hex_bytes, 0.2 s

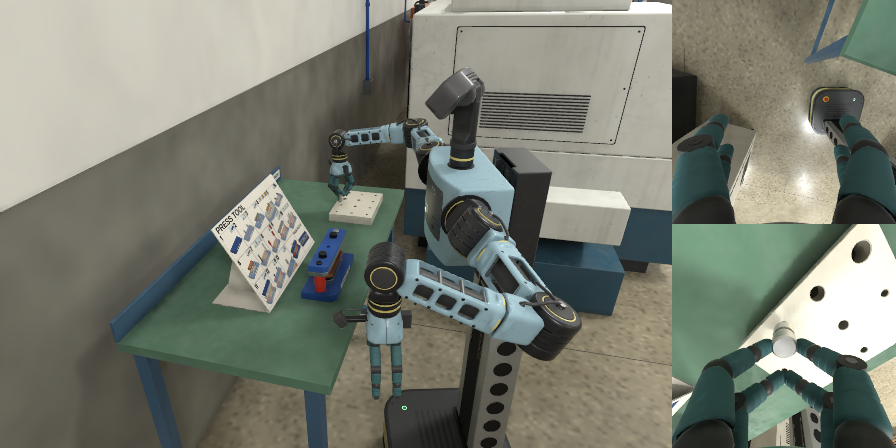R 5 781 1733, 5 99 -9, 87 0 49, 19, tips 19 -17 130, 19 18 131, -19 5 126, -19 -5 126. L 72 656 658, 0 100 0, -1 0 100, 112, tips 19 66 131, 19 -66 131, -19 -66 131, -19 66 131. Base. Camera 1738, -1 47 88, 100 3 0

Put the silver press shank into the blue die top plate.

800800800800800800F728007EA80F80082781A80081B81A8007E581B800800800800800800000800800800800800800800800800800800800800800800
